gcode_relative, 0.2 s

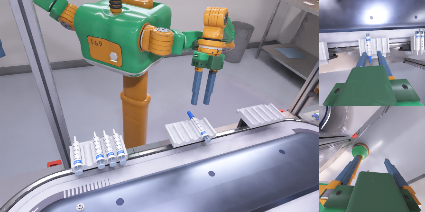R 346 -252 405, 0 0 -100, 0 -100 0, 80. L 180 366 342, 35 11 -93, 69 -70 18, 32. Camera 709 439 744, -72 -27 -65, -41 91 8

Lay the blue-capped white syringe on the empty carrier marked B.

M2
